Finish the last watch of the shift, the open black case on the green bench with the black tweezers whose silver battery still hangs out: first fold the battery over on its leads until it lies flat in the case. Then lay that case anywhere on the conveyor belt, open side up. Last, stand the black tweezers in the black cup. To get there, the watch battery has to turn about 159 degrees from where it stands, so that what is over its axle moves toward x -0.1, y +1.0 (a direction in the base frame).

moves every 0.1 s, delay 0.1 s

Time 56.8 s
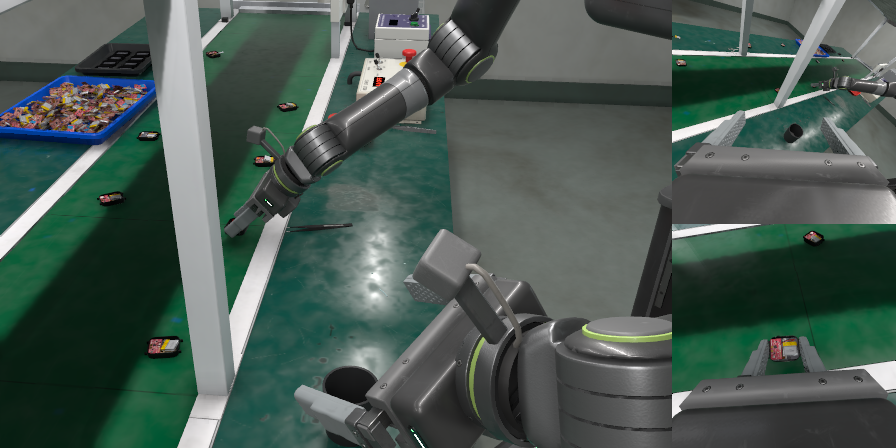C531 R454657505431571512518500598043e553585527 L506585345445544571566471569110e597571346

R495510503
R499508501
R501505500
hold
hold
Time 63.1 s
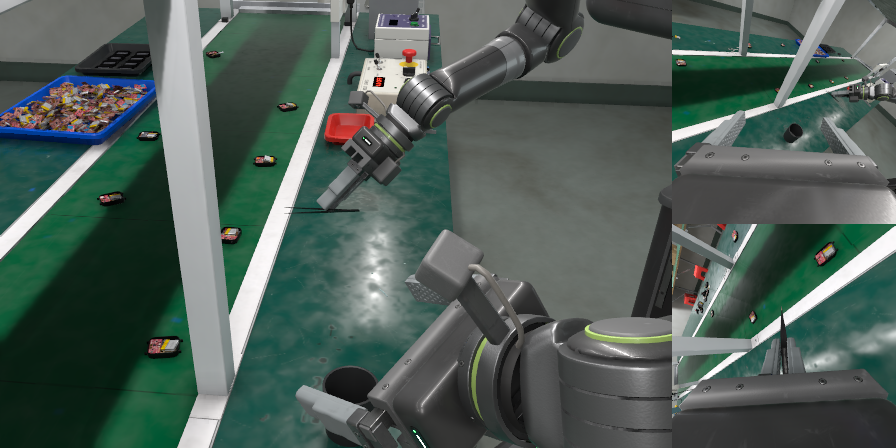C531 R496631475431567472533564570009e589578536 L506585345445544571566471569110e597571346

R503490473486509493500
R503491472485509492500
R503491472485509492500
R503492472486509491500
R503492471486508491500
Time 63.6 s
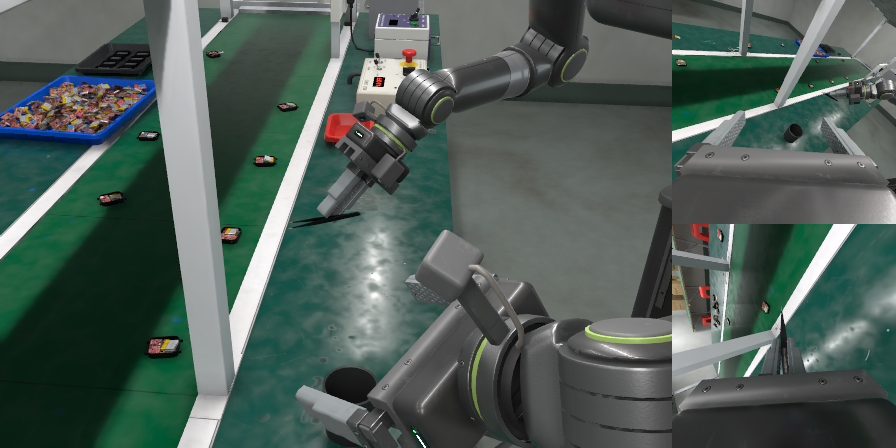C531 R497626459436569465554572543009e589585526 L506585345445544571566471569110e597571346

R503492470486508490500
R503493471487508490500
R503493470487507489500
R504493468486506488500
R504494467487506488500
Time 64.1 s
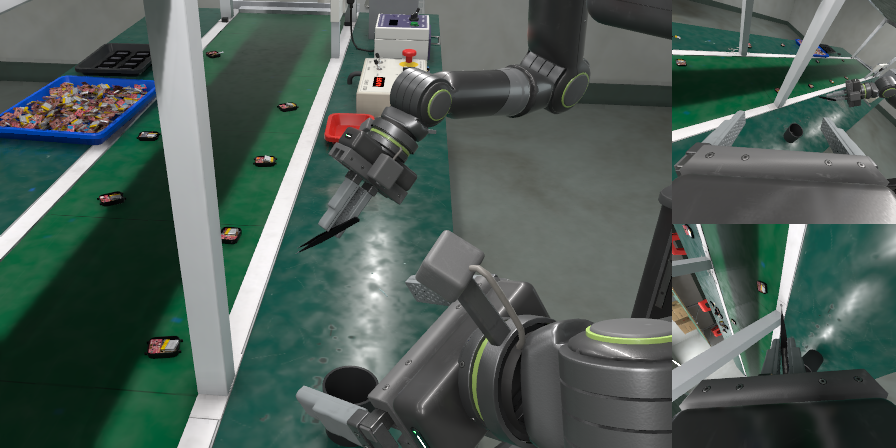C531 R498622442445571456573566515009e587592512 L506585345445544571566471569110e597571346

R504495467488506487500
R505495466489505486500
R505495465489504485500
R505496465490504484500
R505497464491503484500
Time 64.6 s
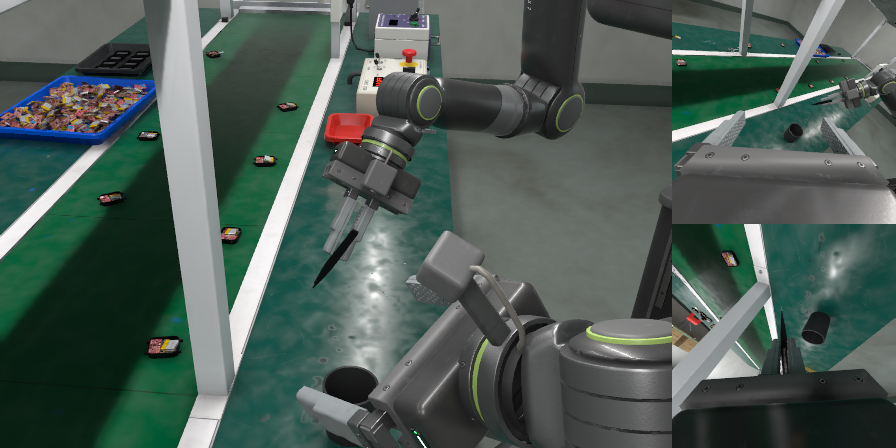C531 R500620423459573445589545493009e581597497 L506585345445544571566471569110e597572346

R505497463492502483500
R506499463494502482500
R506501461496501482500
R506503460497500483500
R505505464498498487500
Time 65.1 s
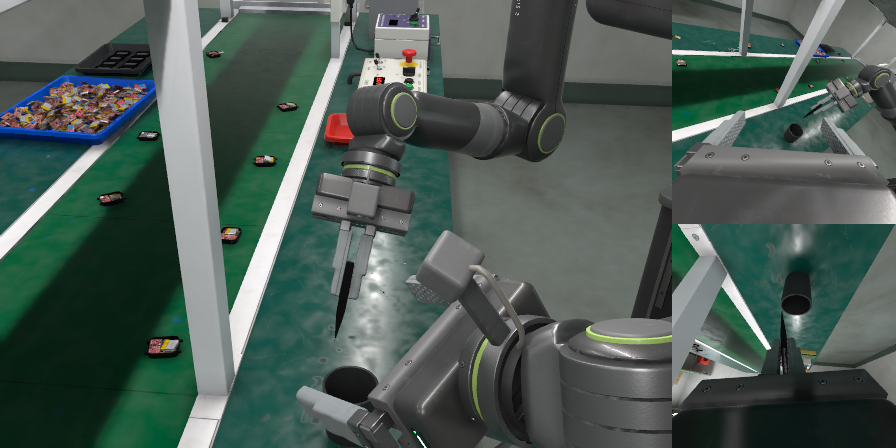C531 R503620402482577438598512486009e570598481 L506585345445544571566471569110e597572346

R504506471499498491500 L501499501
R503504484500498496500
R502501495500499499500
hold
hold
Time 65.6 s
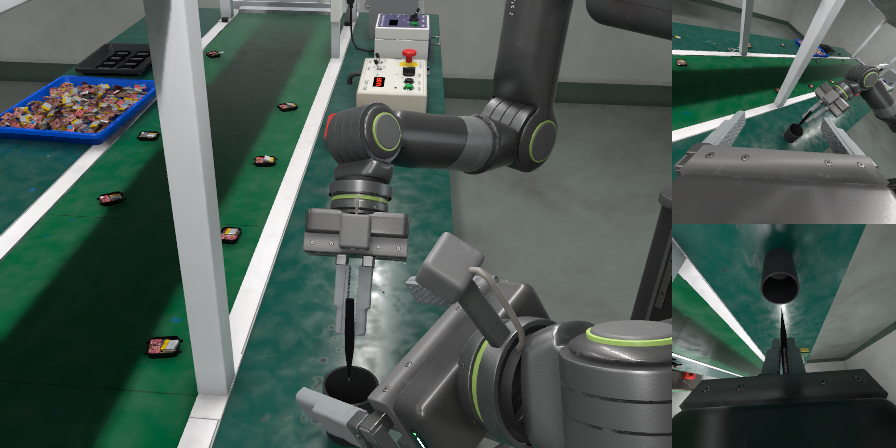C531 R505622391493578438599500489009e564597471 L506585345445543571566471569110e597572346

hold
hold
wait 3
R500500501
hold
hold
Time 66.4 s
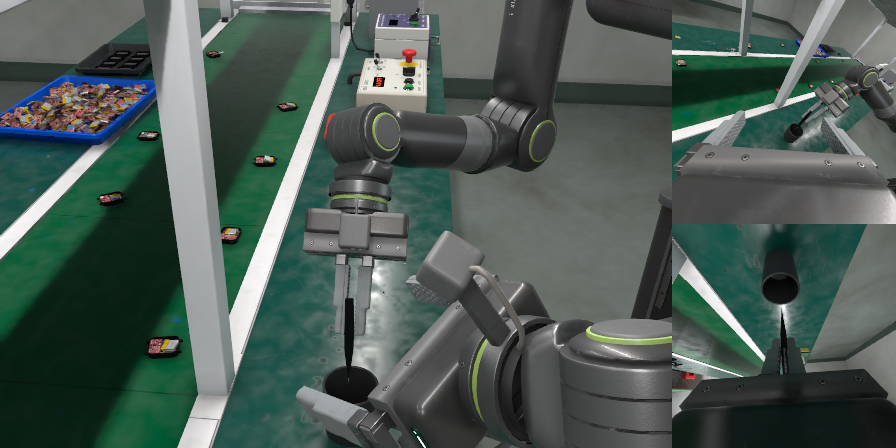C531 R505623391493578437599500489009e564598471 L506585345445543571566471569110e597572346

hold
R501510501
R501523501
R501531501500501500500
R501534501
R501530501
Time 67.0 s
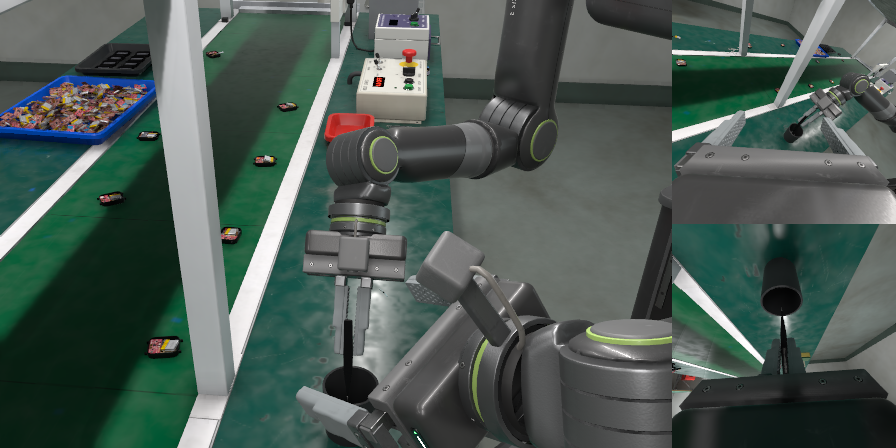C531 R504632391493578438599500488009e565598472 L506585345445543571566471569110e597572346

R500523502
R501516502
R501511501
R501506500
hold
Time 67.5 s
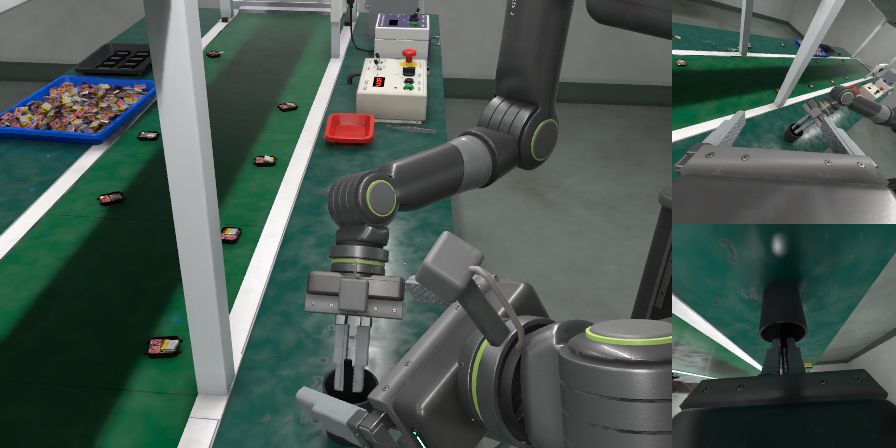C531 R504644391492578438599500488009e565598473 L506585345445544571566471569110e597572346

hold
hold
R500499501500500500510
R500499501500500500507
hold
hold
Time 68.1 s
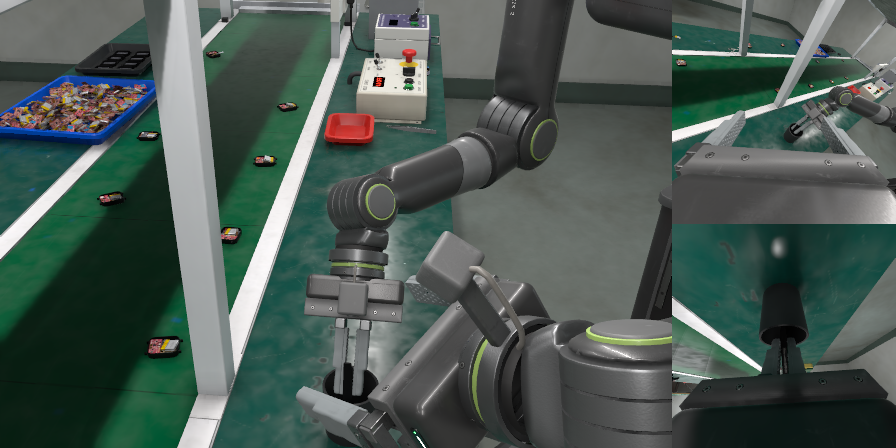C531 R504645391492578438599500488016e565598473 L506585345445543571566471569110e597572346

hold
hold
R501495503
R502489507
R503482512
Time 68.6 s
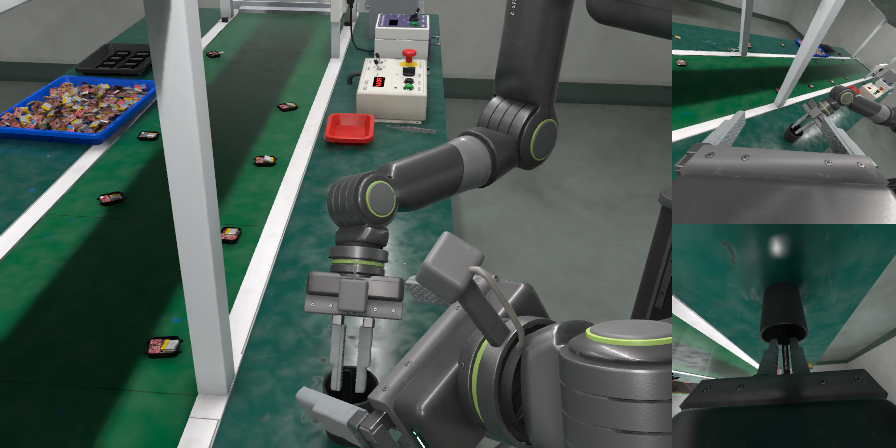C531 R504643392492578438599500488016e565598473 L506585345445543571566471569110e597572346

R503474515
R503468517500500500540
R503463516500500500540
R503466513500500499540
R502474510500500499540
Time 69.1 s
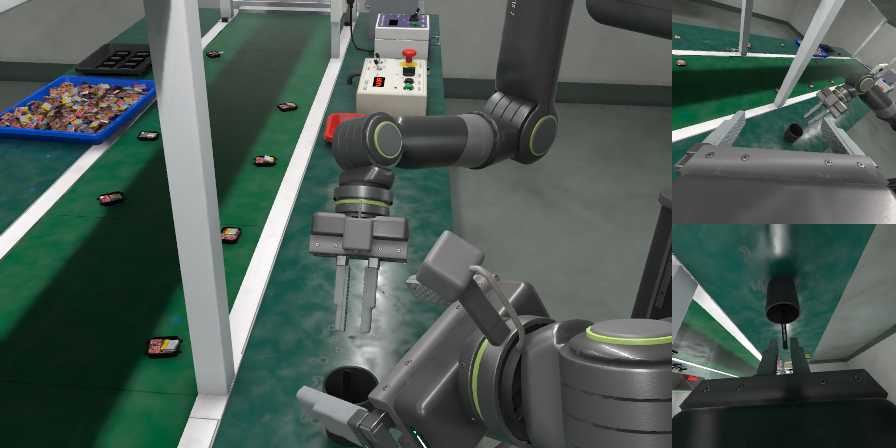C531 R506627400492578438599500488024e566598479 L506585345445543571566471569110e597572346

R501483506499500500528
R501492502
hold
hold
hold
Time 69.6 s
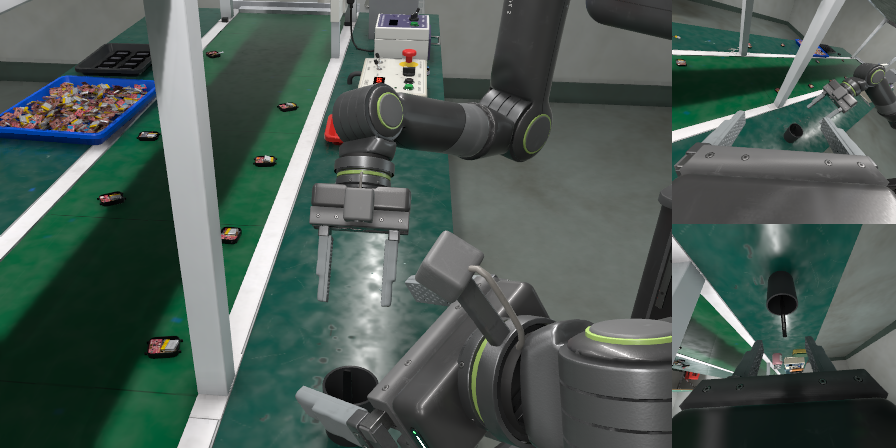C531 R506621402492578437599500488059e565598481 L506585345445544571566471569110e597572346

hold
hold
hold
hold
hold
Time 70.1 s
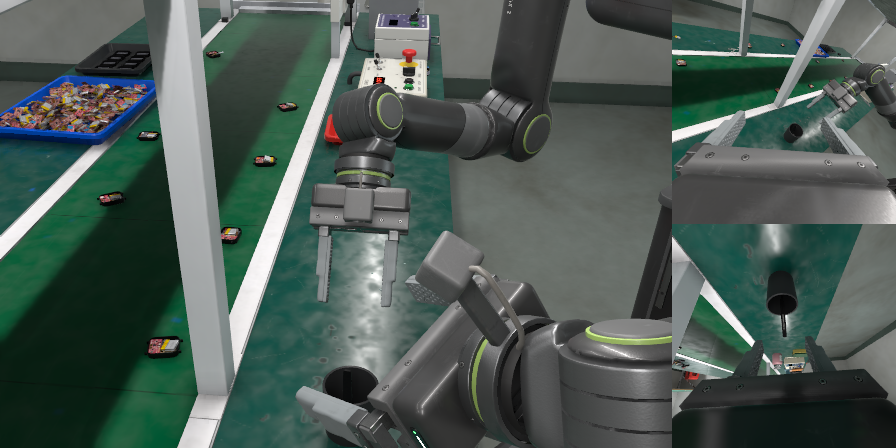C531 R506621402493578437599500488059e565598481 L506585345445544571566471569110e597572346

done
